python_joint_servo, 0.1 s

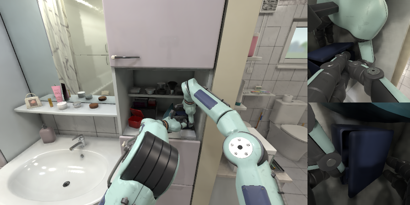R joints -8 54 31 38 -87 90 -9, 861 -138 71, 50 -10 -86, 86 17 48, 102, tips 0 -59 176, 15 67 178, -15 65 178. L joints 121 -56 114 95 108 68 -41, 772 -118 86, 65 -73 -23, -74 -67 7, 0, tips 0 -23 172, 15 -28 191, -15 -30 192. Torso joints 520. Camera 63 9 515, 91 9 -40, 10 -99 0
right.servo_j([-0.146, 0.949, 0.537, 0.663, -1.523, 1.570, -0.163])
right.gripper.move(0.102)
right.move_thumb(0.000, -0.059, 0.176)
right.move_index(0.015, 0.067, 0.178)
right.move_middle(-0.015, 0.065, 0.178)
left.servo_j([2.117, -0.984, 1.996, 1.654, 1.877, 1.190, -0.709])
left.gripper.move(0.000)
left.move_thumb(0.000, -0.023, 0.172)
left.move_index(0.015, -0.028, 0.191)
left.move_middle(-0.015, -0.030, 0.192)
torso.move(0.520)

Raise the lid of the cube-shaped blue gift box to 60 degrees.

right.servo_j([-0.138, 0.936, 0.542, 0.690, -1.522, 1.555, -0.144])
right.gripper.move(0.109)
right.move_thumb(0.000, -0.065, 0.176)
right.move_index(0.015, 0.070, 0.178)
right.move_middle(-0.015, 0.069, 0.178)
left.servo_j([2.118, -0.986, 1.996, 1.654, 1.881, 1.191, -0.714])
left.move_thumb(0.000, -0.042, 0.158)
left.move_index(0.015, -0.020, 0.190)
left.move_middle(-0.015, -0.021, 0.190)
